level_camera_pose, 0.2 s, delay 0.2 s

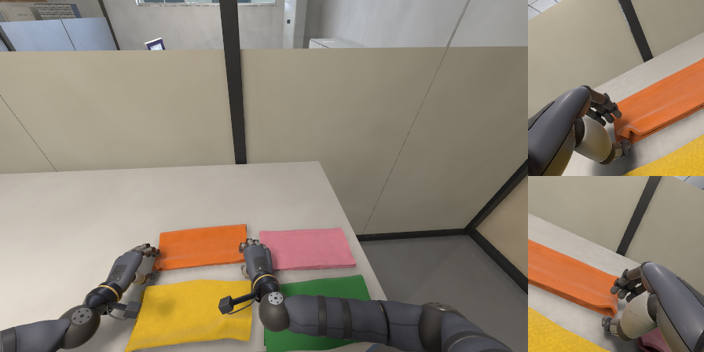R -63 602 358, -35 81 47, -6 -52 85, 36, tips 15 22 124, 21 72 125, 4 72 125, -12 73 121, -28 75 110. L -329 603 343, 20 82 53, 7 53 -85, 35, tips 15 -22 125, 21 -72 125, 4 -72 125, -13 -73 121, -28 -75 109. Base. Head 0 38. Camera 1436, 0 62 79, 100 0 0
R484650339465581547494448585036t500500500i500500500m500500500r500500500l500500500 L418651336520582553507553415035t500500500i500500500m500500500r500500500l500500500 B500500500 E500500

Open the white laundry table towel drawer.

R484639338466583543493452587043t500497500i500504500m500504500r500504500l500504500 L418640334521585549508549413044t500505500i500496500m500496500r500496500l500496500 E500501
